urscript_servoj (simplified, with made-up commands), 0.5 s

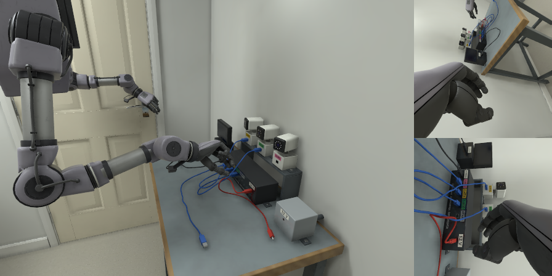R joints -16 19 115 0 -30 -35, 484 -383 142, 61 -51 -61, 74 63 22, 28, tips 15 25 124, 22 68 125, 5 68 126, -11 40 66, -27 37 59. L joints -7 59 104 97 -47 -93, 488 424 152, 58 0 -81, -19 97 -13, 29, tips 15 -25 124, 22 -69 125, 5 -69 125, -11 -40 66, -27 -38 59. Torso joints 726. Base. Camera 98 -920 514, 46 81 -37, 87 -49 0
right: servoj([-0.2846, 0.3283, 2.0137, 0.0049, -0.5254, -0.6186])
right: rq_move(182)
right: set_thumb([0.015, 0.025, 0.124])
right: set_index([0.022, 0.068, 0.125])
right: set_middle([0.005, 0.068, 0.126])
right: set_ring([-0.011, 0.040, 0.066])
right: set_little([-0.027, 0.037, 0.059])
left: servoj([-0.1181, 1.0288, 1.8070, 1.6913, -0.8233, -1.6240])
left: rq_move(177)
left: set_thumb([0.015, -0.025, 0.124])
left: set_index([0.022, -0.069, 0.125])
left: set_middle([0.005, -0.069, 0.125])
left: set_ring([-0.011, -0.040, 0.066])
left: set_little([-0.027, -0.038, 0.059])
set_torso([0.726])
set_base([0.000, 0.000, 0.0000])

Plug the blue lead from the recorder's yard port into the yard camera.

right: servoj([-0.3937, 0.2637, 1.9244, -0.7143, -0.6015, 0.0984])
right: set_thumb([0.015, 0.025, 0.125])
right: set_index([0.022, 0.069, 0.126])
right: set_little([-0.027, 0.038, 0.059])
left: servoj([-0.1173, 1.0277, 1.8071, 1.6892, -0.8237, -1.6232])
left: set_index([0.023, -0.069, 0.125])
left: set_ring([-0.012, -0.041, 0.065])
